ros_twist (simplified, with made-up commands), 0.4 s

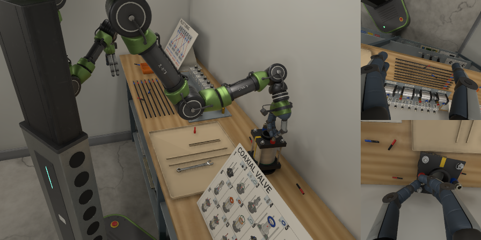R 483 -579 1073, 0 1 -100, 46 89 1, 1, tips 0 -9 146, 12 4 148, -12 14 149. L 415 319 1122, 0 0 -100, 42 91 0, 126, tips 0 75 145, 12 -74 147, -12 -74 147. Base. Camera -518 -900 1780, 65 52 -55, 63 -78 1

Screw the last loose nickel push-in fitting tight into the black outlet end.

right_twist: {linear: {x: 0.007, y: -0.001, z: -0.022}, angular: {x: -0.01, y: -0.01, z: 1.59}}
right_gripper: {position: 0.003}
right_thumb: {thumb_x: 0.000, thumb_y: -0.002, thumb_z: 0.000}
right_index: {index_x: 0.000, index_y: 0.026, index_z: -0.001}
right_middle: {middle_x: 0.000, middle_y: -0.019, middle_z: -0.007}
left_twist: {linear: {x: -0.002, y: 0.000, z: 0.001}, angular: {x: 0.00, y: 0.00, z: 0.00}}
left_gripper: {position: 0.126}
left_thumb: {thumb_x: 0.000, thumb_y: 0.000, thumb_z: 0.000}
left_index: {index_x: 0.000, index_y: 0.000, index_z: 0.000}
left_middle: {middle_x: 0.000, middle_y: 0.000, middle_z: 0.000}
cmd_vel: {linear: {x: 0.000, y: 0.000}, angular: {z: 0.000}}
